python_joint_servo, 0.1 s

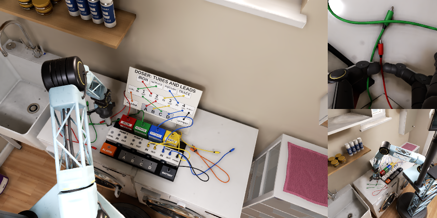R joints -52 65 -7 97 30 20 -44, 502 491 27, -3 5 -100, 43 90 3, 3, tips 0 -15 157, 30 116 164, 0 11 160, -30 118 162. Torso joints 762. Base. Camera 169 -161 1401, 39 27 -88, 64 -76 5
arm.servo_j([-0.912, 1.133, -0.128, 1.693, 0.530, 0.344, -0.767])
arm.gripper.move(0.003)
arm.move_thumb(0.000, -0.015, 0.157)
arm.move_index(0.030, 0.116, 0.164)
arm.move_middle(0.000, 0.011, 0.160)
arm.move_ring(-0.030, 0.118, 0.162)
torso.move(0.762)
base.move(0.000, 0.000, 0.000)

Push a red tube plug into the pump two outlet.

arm.servo_j([-0.999, 1.141, -0.202, 1.698, 0.587, 0.329, -0.618])
arm.gripper.move(0.017)
arm.move_thumb(0.000, -0.021, 0.158)
arm.move_index(0.030, 0.124, 0.157)
arm.move_middle(0.000, 0.019, 0.160)
arm.move_ring(-0.030, 0.125, 0.157)
